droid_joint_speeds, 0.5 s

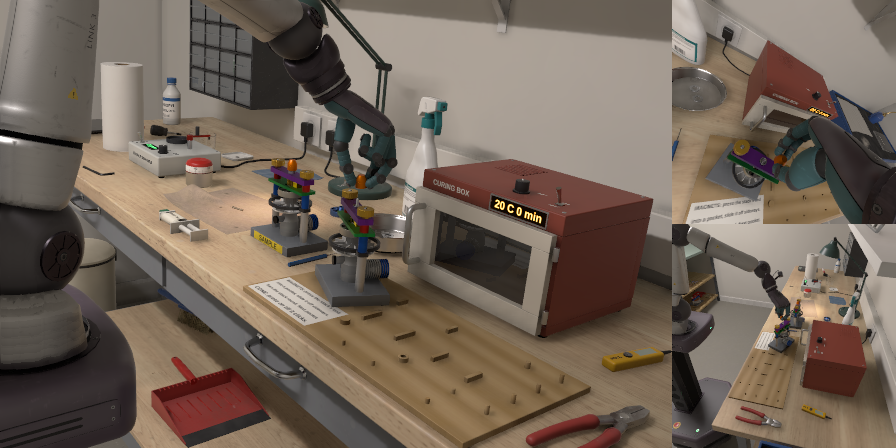R joints -26 15 -9 98 -33 44 63, 561 94 196, 0 0 -100, 90 -44 0, 10, tips 15 33 124, 23 58 125, 6 59 125, -10 43 56, -22 42 51. Torso joints 665. Base. Camera -97 -702 456, 58 75 -31, 80 -59 7

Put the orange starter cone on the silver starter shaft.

[-0.02, 0.02, 0.00, -0.01, -0.01, 0.00, 0.03, 1.00, 0.000, 0.000, 0.000, 0.000, 0.000, 0.000, 0.000, 0.000, 0.000, 0.000, 0.000, 0.000, 0.000, 0.000, 0.000, 0.000, 0.000, 0.000, 0.000]
